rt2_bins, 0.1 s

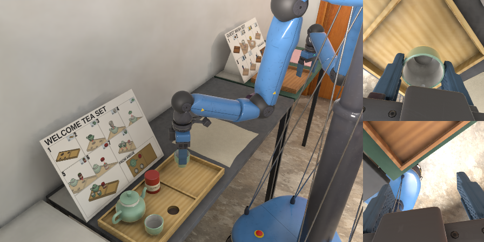R 401 -361 121, 4 -2 -100, 0 -100 2, 94. L 146 566 100, 1 0 -100, 89 -46 1, 56. Base. Camera -683 1070 863, 72 -44 -54, -51 -86 1

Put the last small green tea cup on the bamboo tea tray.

0 128 128 128 128 128 128 0 113 139 128 128 128 128 126 128 128 128
